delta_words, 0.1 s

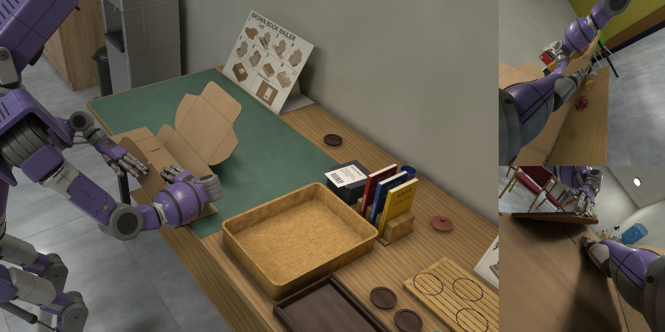R -179 1134 1320, -10 92 38, -67 -35 66, 29, tips 52 104 75, 25 143 98, 4 153 102, -17 145 97. L -384 1097 1361, 24 96 -13, -84 27 46, 29, tips 55 -104 74, 26 -142 99, 4 -153 101, -14 -147 96. Base. Camera 1894, 2 60 80, 100 -4 0

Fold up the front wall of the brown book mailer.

R right 1 down 9 near 1 tipnear 1 tipright 2 open 1t500497504i504499500m500500500r500500500 L right 2 down 2 away 3 ccw 1 tipleft 1i501498497m500500500r491497494
